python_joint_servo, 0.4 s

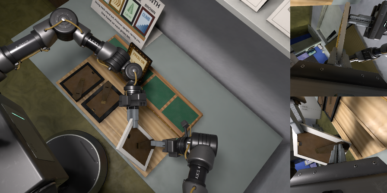R joints 106 42 -122 84 -68 64 -105, 470 -276 173, -49 59 -64, 63 -27 -73, 2. L joints 92 6 -108 81 1 50 34, 437 -170 242, -58 -78 -24, 45 -56 69, 15. Torso joints 717. Base. Camera 308 -300 1108, 26 21 -94, 77 -63 8
right.servo_j([1.858, 0.731, -2.135, 1.471, -1.184, 1.121, -1.831])
right.gripper.move(0.002)
left.servo_j([1.600, 0.102, -1.889, 1.421, 0.011, 0.875, 0.590])
left.gripper.move(0.015)
torso.move(0.717)
base.move(0.000, 0.000, 0.000)

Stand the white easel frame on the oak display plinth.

right.servo_j([1.874, 0.757, -2.108, 1.512, -1.180, 1.064, -1.793])
right.gripper.move(0.000)
left.servo_j([1.600, 0.103, -1.886, 1.426, 0.012, 0.869, 0.592])
left.gripper.move(0.000)
